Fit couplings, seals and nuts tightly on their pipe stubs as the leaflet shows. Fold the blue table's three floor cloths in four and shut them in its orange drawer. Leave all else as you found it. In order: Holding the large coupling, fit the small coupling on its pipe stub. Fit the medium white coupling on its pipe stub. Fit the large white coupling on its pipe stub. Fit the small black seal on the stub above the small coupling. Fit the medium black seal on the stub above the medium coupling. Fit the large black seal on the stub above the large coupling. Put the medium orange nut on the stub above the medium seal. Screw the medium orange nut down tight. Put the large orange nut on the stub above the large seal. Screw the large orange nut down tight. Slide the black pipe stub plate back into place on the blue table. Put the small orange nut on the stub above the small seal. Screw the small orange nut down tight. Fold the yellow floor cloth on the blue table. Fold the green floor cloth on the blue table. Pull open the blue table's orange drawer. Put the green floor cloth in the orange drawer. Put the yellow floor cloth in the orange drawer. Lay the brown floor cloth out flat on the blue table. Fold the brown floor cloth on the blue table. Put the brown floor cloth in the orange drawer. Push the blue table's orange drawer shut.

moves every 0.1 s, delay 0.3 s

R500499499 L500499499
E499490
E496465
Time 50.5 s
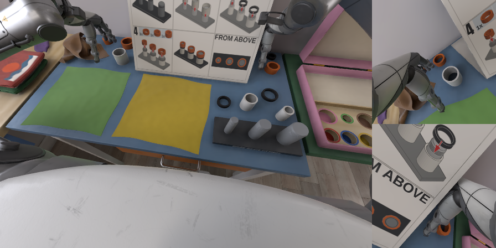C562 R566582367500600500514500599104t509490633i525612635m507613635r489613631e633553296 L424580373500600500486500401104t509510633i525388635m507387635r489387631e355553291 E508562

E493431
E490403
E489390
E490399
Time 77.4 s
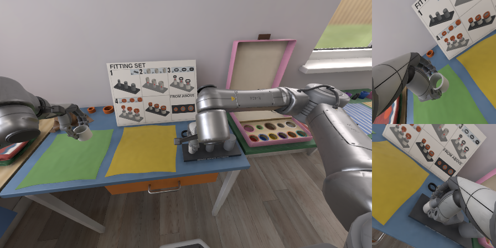C542 R507607338498600502486498599022t515531634i525570635m506568635r488547560e596555334 L399590343500600500514500401041t514479634i526421635m507423635r489453560e348566252 E492542

Rt501527491 Lt497478495
Rt501528490 Lt497478495
Rt501528490 Lt497478495
Rt502530489i497482494m499489495 Lt497478495
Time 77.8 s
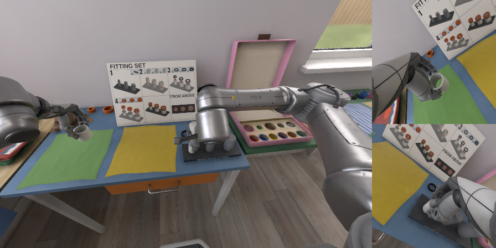C542 R507606338498600502486498599022t515530634i526570635m507568635r488547560e596555334 L399590343500600500514500401041t514479634i526421635m507423635r489453560e348566252 E492542

Rt502531489m499488495 Lt497478495
Rt502531488 Lt497478495
R501498499t502531488i497481493 Lt497478495
R501495499t502530489 Lt497478495
R501493499t502530489 Lt497478495
R501492499t502530489 Lt497478495
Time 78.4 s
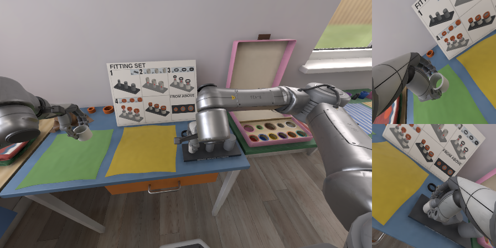C542 R507606338498600502486498599022t515531634i526570635m506568635r488547560e596555334 L399590343500600500514500401041t514479634i526421635m507423635r489453560e348566252 E492542

R501496500t501530488 Lt497478495
R501501500t501530489 Lt497478495
R501505499t501530489 Lt497478495
R501505499t501530489 Lt497478495
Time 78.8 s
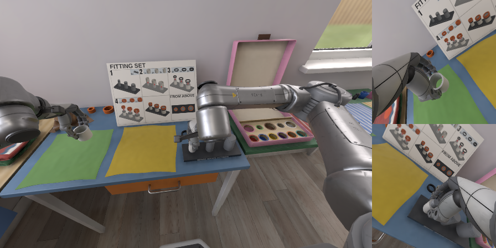C542 R507604338498600502486498599022t515531634i526570635m506568635r488547560e596553334 L399590343500600500514500401041t514479634i526421635m507423635r489453560e348566252 E492542

R501505499t501530489 Lt497478495
R501505499t501530489 Lt497478495i497513497
R501504499t501530489 Lt497478495
R501503499t501530489 Lt497478495
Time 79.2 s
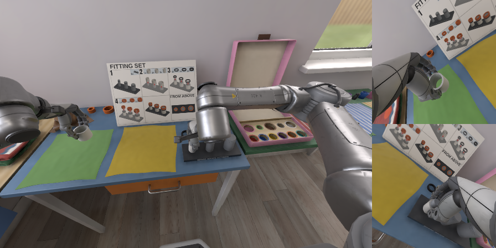C542 R507605338498600502486498599022t515531634i526570635m506568635r488547560e596554334 L399590343500600500514500401041t514479634i526421635m507423635r489453560e348566252 E492542

R501503499t501530489 Lt497477495
R501504499t501530489 Lt497477495
R501505499t502534486i497479492m500486494 Lt497477495
R501506499t502538483i497477491m500484493 Lt497477495
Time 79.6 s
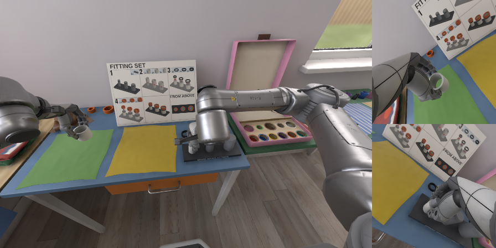C542 R507607338498600502486498599022t515531634i526570635m506568635r488547560e596555334 L399590343500600500514500401041t514479634i525421635m507423635r489453560e348566252 E492542

R501507499t503542480i496475490m500482492 Lt497477495
R501509499t503542480 Lt497477495
R501510499t503542481 Lt497477495
R501511499t505542480i497477491m499480490 Lt497477495
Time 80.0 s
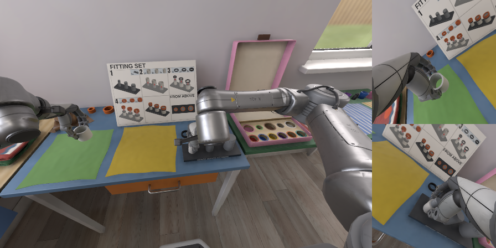C542 R507608339497600502486497599021t515531634i527569635m506568635r488547560e596556335 L399590344500600500514500401041t514479634i525421635m507423635r489453560e348566252 E492542

Rt505542480 Lt497477495
R501511499t505541481i498477492m499481491 Lt497477495
Rt505541481i497478492 Lt497477495
Rt505541481 Lt497477495i499513497
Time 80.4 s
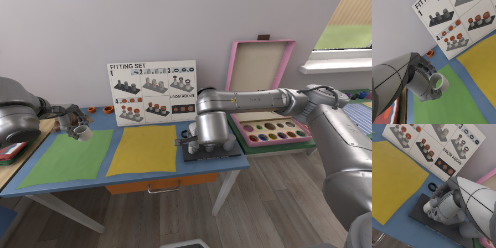C542 R507608339497600503486497599022t515531634i525569635m506568634r488547560e596556335 L399590344500600500514500401041t514479634i525421635m507423635r489453560e348566253 E492542

Rt505541482 Lt497478495
Rt505541482i497478492 Lt497478495
Rt505541481 Lt497478495
Rt505541481 Lt497478495
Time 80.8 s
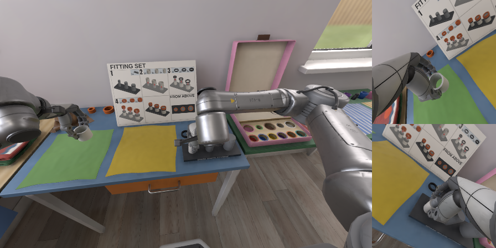C542 R507608339497600503486497599021t515531634i525569635m506567634r488547560e596556335 L399590344500600500514500401041t514479634i526421635m507423635r489453560e348566253 E492542

Rt505541481 Lt497478495
Rt505541482 Lt496478495
Rt505540482m500482492 Lt496478495
R501509499t505540482 Lt496478495
R501507499t505540482 Lt496478495
R501505499t505540482 Lt496478495
R501504499t505540482 Lt496478495
R501502499t505540482 Lt496478495
R501500499t505540482i496479492 Lt496478495
R501499499t505540482 Lt496478495
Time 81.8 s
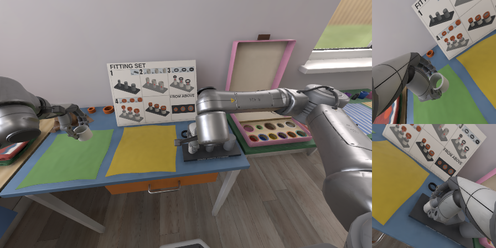C542 R507608339497600503486497599021t515531634i526569635m506567634r488547560e596556335 L399590344500600500514500401041t514480634i526421635m507423635r489453560e348566253 E492542

R501498499t505539483 Lt496478495
R501497499t505539483 Lt496478495
Rt503532488i498482494m500486494 Lt496478495
Rt503528490i498484495m500488495 Lt496478495m501507498
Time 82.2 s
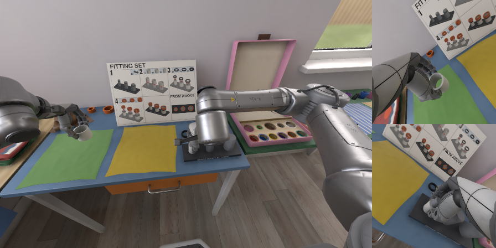C542 R507608338498600502486498599022t515531634i525570635m506567634r488547560e596556334 L399590343500600500514500401041t514480634i526421635m507423635r489453560e348566252 E492542

Rt503528490 Lt496478495
Rt503528490 Lt497478495m500507498
Rt503528490 Lt497478495
Rt503529490 Lt497478495
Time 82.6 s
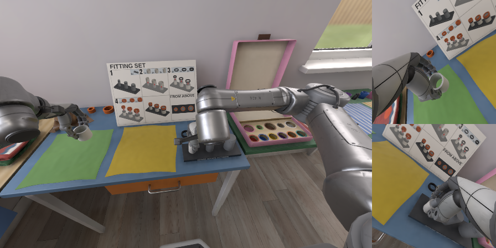C542 R507607338498600502486498599022t515531634i526570635m506567634r488547560e596555334 L399590343500600500514500401041t514480634i526421635m508423635r489453560e348566252 E492542

Rt503529490 Lt497478495
Rt503530489m500487494 Lt497478495
Rt503530489 Lt497478495
Rt503530489 Lt497478495
Rt503530489 Lt497478495
R502500500t503530489 Lt497478495
Rt503530489 Lt497478495
Rt503530489m501487495 Lt497478495
Rt503534487i497481494m501485494 Lt497478495
R501500499t504539483i497478492m500482492 Lt497478495
R501501499t505541481i496477491m499481490 Lt497478495
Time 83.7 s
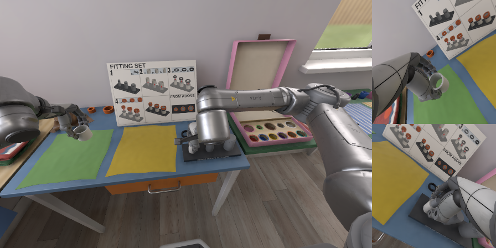C542 R507607339498600502486498599022t515531634i526570635m505567634r488547560e596555334 L399590343500600500514500401041t514479634i526421635m507423635r489453560e348566252 E492542

R501503499t504537485i496480493m499483492 Lt497478495
R501504499t503529489i497484494m500487494 Lt497478495
R501504499500502500500t503532488i497483494m500486494 Lt497478495
R501504499500508500500t504535486i497482493m500485493 Lt497478495
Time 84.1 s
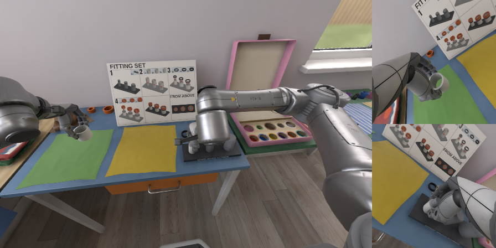C542 R507608338498600502486498599022t515531634i526569636m506567635r488547560e596555334 L399590343500600500514500401041t514479634i526421635m507423635r489453560e348566252 E492542

R501503499500514500500t504538484i497480493m499484493e484502507 Lt497478495
R501503499499518500500t504538484e479493509 Lt497478495
R501503499499519500500t504538484i496481493e477490509 Lt497478495
R501503499500518500500t504537484e477489508 Lt497478495
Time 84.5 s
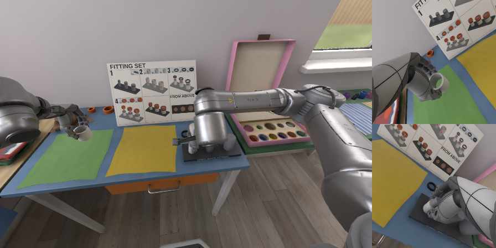C542 R507608339497600503493497600022t515530634i527569635m506567634r488547560e594556335 L399590343500600500514500401041t514479634i526421635m507423635r489453560e348566252 E492542

R501503499500518499500t504536485e476489508 Lt497478495
R501503499500518499500t504536485e477488508 Lt497478495
R500503500500519500500t504536485e477489507 Lt497478495
R501503500499519500500t504536485m501486493e479489505 Lt497478495
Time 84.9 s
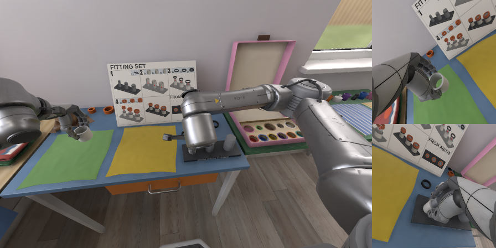C542 R507609339498600503519497598021t515531634i527569635m505566634r488547560e586553339 L399591343500600500514500401041t514479634i526421635m507423635r489453560e348566252 E492542

R501503500499519500500t504536485e480489504 Lt497478495
R501503500500518499500t504536485e479491504 Lt497478495
R500503500500518499500t504536485e479490503 Lt497478495
R500503500500518500500t505536485e481489502 Lt497478495
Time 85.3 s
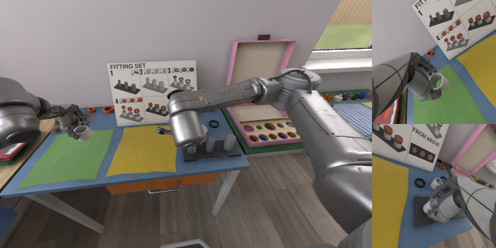C542 R507608339499600503544498590021t515530634i527569635m506566634r488547560e577547341 L399590344500600500514500401041t514479634i526421635m507423635r489453560e348566252 E492542

R501503500500519500500t505537485e483490501 Lt497478495
R501503500500519500500t505537484m500485493e484489501 Lt497478495
R501503501500517500500t505537484e487492501 Lt498478495
R501503501499511500500t505537484 Lt498478495
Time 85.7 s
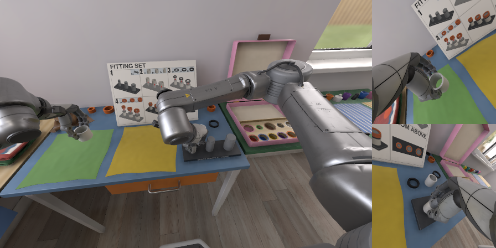C542 R507608339500600504565497576021t515530634i527569635m506567634r488547560e569541342 L399590344500600500514500401041t514479634i526421635m507423635r489453560e348566253 E492542

Rt505538484 Lt498478495
Rt505537484 Lt498478495
Rt505537484 Lt498478495
Rt506537484 Lt498478495
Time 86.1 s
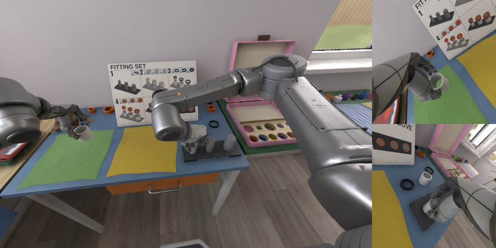C542 R507609338501600503579497562021t515530634i527568635m507567634r488547560e565538343 L399591344500600500514500401041t514479634i526421635m507423635r489453560e348566253 E492542

R501501501t506537484e497495499 Lt498478495i497513497
R501500501t506537484e497491499 Lt498478495
R501498501t506537484e498488499 Lt498478495
R501497501t506537484e499488499 Lt498477495
Rt506537484 Lt498477495
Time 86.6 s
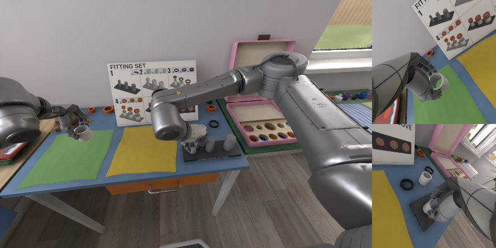C542 R507608338501600503579497562021t515530634i527568635m507567634r488547560e564537343 L399590344500600500514500401041t514479634i526421635m507423635r489453560e348566253 E492542

Rt506537484 Lt498477495m500508498
Lt498477495
Lt498477495
Lt498477495
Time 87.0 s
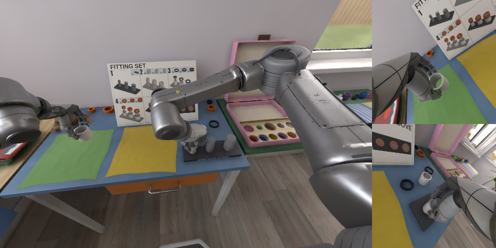C542 R507608338501600503579498561022t515530634i527568635m507567634r488547560e563533342 L399590343500600500514500401041t514479634i525421635m507423635r489453560e348566252 E492542

Lt498477495
R501499500 Lt498477495
R501500500e500496500 Lt498478495
R501502500e497493499 Lt498478495
R501503500e496492499 Lt497478495
R501503500e496494499 Lt497477495
Re499498500 Lt497477495
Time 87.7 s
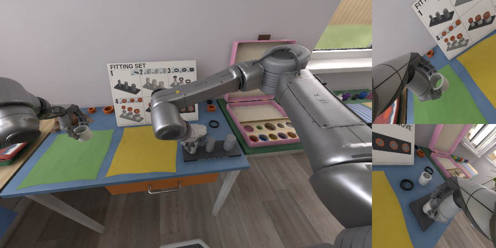C542 R507608338501600503579498561021t515530634i527568635m507567634r488547560e563533342 L399590343500600500514500401041t514479634i525421635m507423635r489453560e348566252 E492542

Lt497477495
Lt497478495
Lt497478495
Lt497478495i499513497
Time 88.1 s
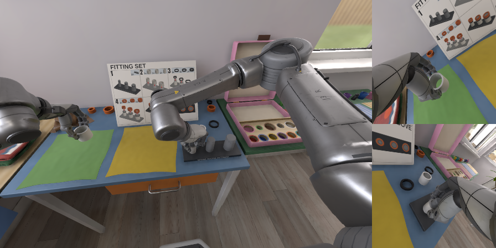C542 R507608338501600503579497561021t515530634i527569635m507567634r488547560e562529342 L399590343500600500514500401041t514479634i525421635m507423635r489453560e348566252 E492542

Lt497477495
Lt497477495
R501501500e500496500 Lt497478495
R501500500e496490498 Lt497478495m500507498
R501499500t509537484i495481493e497489498 Lt497478495
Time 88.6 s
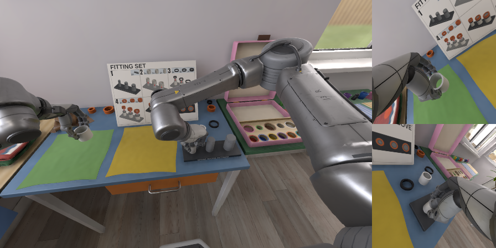C542 R507608338501600503579497561021t515530634i527568635m507567634r488547560e562529342 L399590344500600500514500401041t514479634i526421635m507423635r489453560e348566252 E492542

R501498500e498490498 Lt497478495
R501497500e498489498 Lt497478495
R501496500t509538484e498489498 Lt497478495
Re499494499 Lt497478495
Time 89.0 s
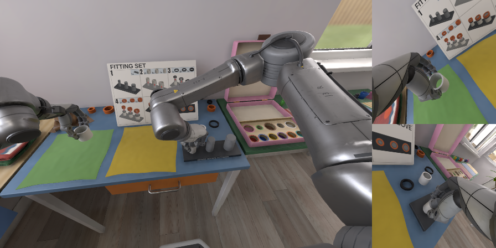C542 R507608338501600503579497561022t515530634i526569635m507567634r488547560e561526341 L399590343500600500514500401041t514479634i526421635m507423635r489453560e348566252 E492542

Lt497478495
Rt509538484m499484493 Lt497478495
Rt509538484 Lt497478495
Rt509538484 Lt497478495
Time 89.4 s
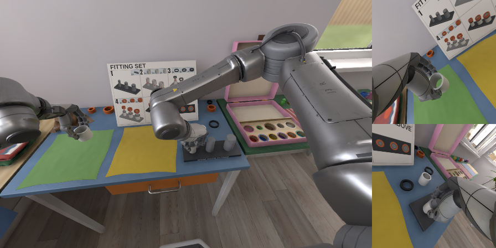C542 R507607338501600503579497561022t515530634i526569635m507567634r488547560e560523340 L399590343500600500514500401041t514479634i526421635m507423635r489453560e348566252 E492542

Rt509538484 Lt497478495
Rt509538484 Lt497478495
R501500500t509538484e498496499 Lt497478495
R501502500t509537484e495493498 Lt497478495
R501502500t509537484e496492498 Lt497478495
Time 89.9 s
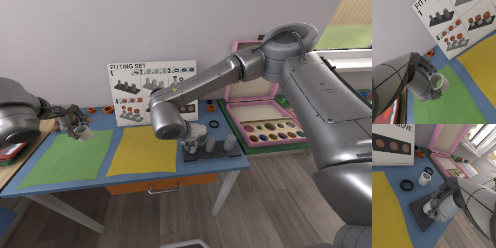C542 R507607338501600503579497561022t515530634i526569635m506567635r488547560e560522340 L399590343500600500514500401041t514479634i526421635m507423635r489453560e348566252 E492542

R502502500t507527490i498486495m500489495e496494498 Lt497478495
R502501500t502508498i499496499m500497499e498496499 Lt497478495
Rt500499500i500501500m500501500 Lt497478495
Lt497478495
